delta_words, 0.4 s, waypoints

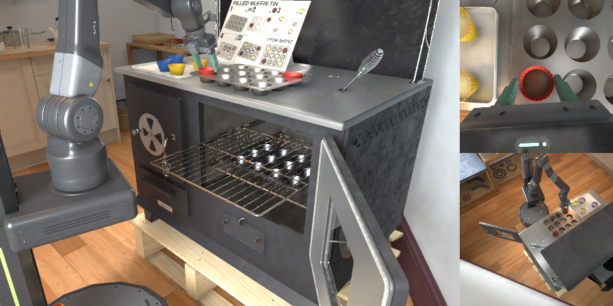R -79 241 1305, 24 91 33, 80 0 -60, 66. Base. Camera 1294, 0 40 91, 100 0 0

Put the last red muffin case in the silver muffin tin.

R down 7 tipaway 0 open 15 B500500500
